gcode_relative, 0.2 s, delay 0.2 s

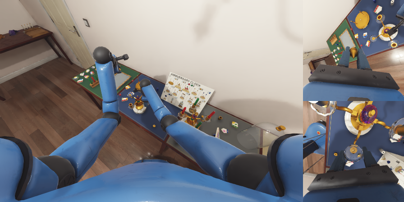R 603 37 959, 0 0 -100, 99 -11 0, 54. L 673 216 1252, 61 0 -80, -78 -17 -60, 25. Base. Head -1 54. Camera 104 -1 1681, 58 -1 -81, -1 -100 0

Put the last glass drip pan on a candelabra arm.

T1 G91 G1 X0.2 Y0.4 Z-5.3 A0.0 B0.0 C0.0 S49.0
T2 G91 G1 X0.0 Y0.0 Z0.0 A0.0 B0.0 C0.0 S21.1
